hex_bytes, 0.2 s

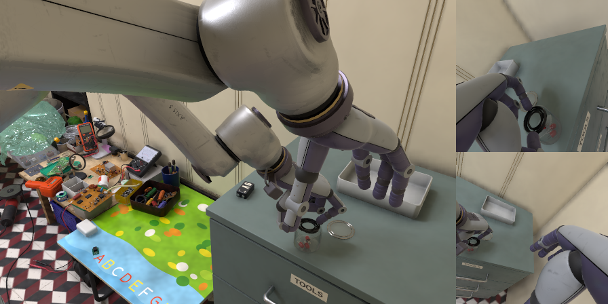R 120 288 354, 0 100 0, 86 0 51, 106, tips 16 -12 136, 28 115 137, 5 116 138, -18 116 134. L 142 520 563, 0 100 0, -97 0 -25, 12, tips 18 -26 114, 25 -76 113, 6 -33 85, -11 -28 75. Camera 559, -1 52 85, 100 2 0

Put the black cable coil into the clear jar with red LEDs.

8008008008008008000008008008008008008008008008008008008008067FE80B800800800ED8800800800800800800800800800800800800
